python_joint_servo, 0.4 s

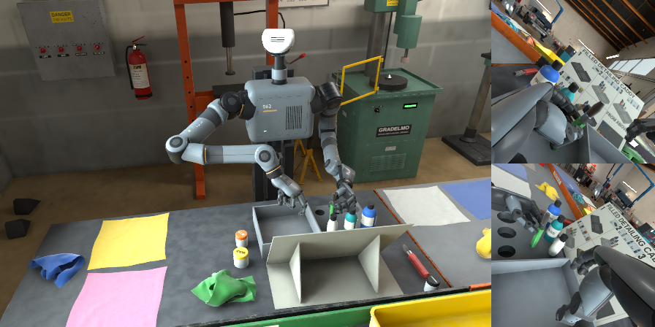R joints 42 60 -59 134 43 -62 38, 465 -36 972, 1 0 -100, 70 71 1, 74, tips 16 2 123, 28 92 125, 6 93 125, -13 40 67. L joints -38 17 -18 132 39 -11 49, 440 146 932, 53 -83 -18, -84 -54 -1, 10, tips 17 -31 124, 24 -57 126, 6 -57 124, -14 -43 56. Torso joints 695. Base. Camera 1511 -302 1782, -86 8 -50, 12 99 -4
right.servo_j([0.736, 1.041, -1.030, 2.347, 0.743, -1.075, 0.667])
right.gripper.move(0.074)
right.move_thumb(0.016, 0.002, 0.123)
right.move_index(0.028, 0.092, 0.125)
right.move_middle(0.006, 0.093, 0.125)
right.move_ring(-0.013, 0.040, 0.067)
left.servo_j([-0.658, 0.291, -0.311, 2.302, 0.683, -0.194, 0.860])
left.gripper.move(0.010)
left.move_thumb(0.017, -0.031, 0.124)
left.move_index(0.024, -0.057, 0.126)
left.move_middle(0.006, -0.057, 0.124)
left.move_ring(-0.014, -0.043, 0.056)
torso.move(0.695)
base.move(0.000, 0.000, 0.000)

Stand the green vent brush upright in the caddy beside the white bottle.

right.move_thumb(0.016, 0.001, 0.123)
right.move_index(0.027, 0.092, 0.125)
left.servo_j([-0.644, 0.318, -0.323, 2.261, 0.707, -0.148, 0.851])
left.gripper.move(0.000)
left.move_thumb(0.020, -0.052, 0.116)
left.move_index(0.023, -0.043, 0.120)
left.move_middle(0.006, -0.049, 0.120)
left.move_ring(-0.013, -0.042, 0.056)
